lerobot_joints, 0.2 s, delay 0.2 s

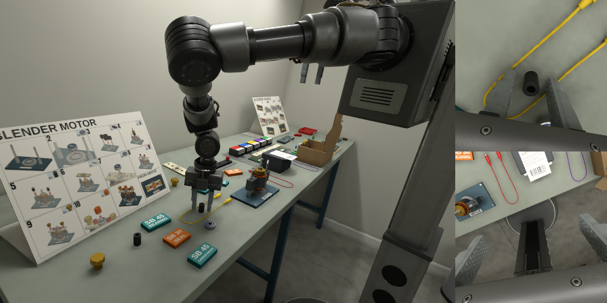R joints 142 12 -118 128 -46 31 -154, 376 -94 429, 0 0 -100, 0 -100 0, 110. L joints 73 60 -121 105 -47 -19 81, 371 428 22, 0 0 -100, -76 -65 0, 37. Torso joints 915. Base. Camera -152 878 447, 66 -68 -32, -68 -72 11
{"right_j1.pos": 141.9, "right_j2.pos": 11.5, "right_j3.pos": -118.4, "right_j4.pos": 128.0, "right_j5.pos": -45.9, "right_j6.pos": 30.8, "right_j7.pos": -154.2, "right_grip.pos": 100, "left_j1.pos": 73.4, "left_j2.pos": 59.6, "left_j3.pos": -121.2, "left_j4.pos": 104.9, "left_j5.pos": -46.8, "left_j6.pos": -18.8, "left_j7.pos": 80.7, "left_grip.pos": 34, "t1.pos": 914.7, "forward.pos": 0.0, "left.pos": 0.0, "turn_left.pos": 0.0}

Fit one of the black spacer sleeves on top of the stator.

{"right_j1.pos": 141.9, "right_j2.pos": 11.5, "right_j3.pos": -118.5, "right_j4.pos": 128.0, "right_j5.pos": -45.9, "right_j6.pos": 30.8, "right_j7.pos": -154.2, "right_grip.pos": 100, "left_j1.pos": 73.4, "left_j2.pos": 59.6, "left_j3.pos": -121.2, "left_j4.pos": 104.8, "left_j5.pos": -46.8, "left_j6.pos": -18.8, "left_j7.pos": 80.7, "left_grip.pos": 0, "t1.pos": 914.7, "forward.pos": 0.0, "left.pos": 0.0, "turn_left.pos": 0.0}
